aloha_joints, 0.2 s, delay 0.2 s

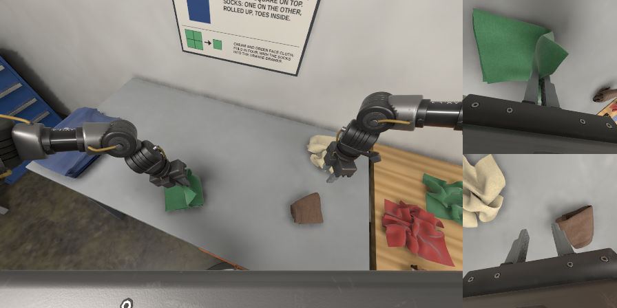R joints 89 46 -117 104 -63 -7 56, 473 -348 948, -1 0 -100, -100 0 1, 41. L joints 73 41 -104 110 -49 -15 -20, 448 173 916, 7 -36 -93, 16 -92 37, 7. Torso joints 874. Base. Head 0 54. Camera 122 3 1560, 58 0 -81, 0 -100 0
[1.267, 0.711, -1.809, 1.916, -0.849, -0.257, -0.348, 0.06, 1.552, 0.810, -2.038, 1.809, -1.108, -0.118, 0.978, 0.37, 0.874, 0.000, 0.000, 0.000, 0.001, 0.950]

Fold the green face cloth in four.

[1.264, 0.716, -1.810, 1.914, -0.838, -0.252, -0.355, 0.04, 1.551, 0.809, -2.038, 1.809, -1.108, -0.120, 0.979, 0.37, 0.874, 0.000, 0.000, 0.000, 0.002, 0.949]
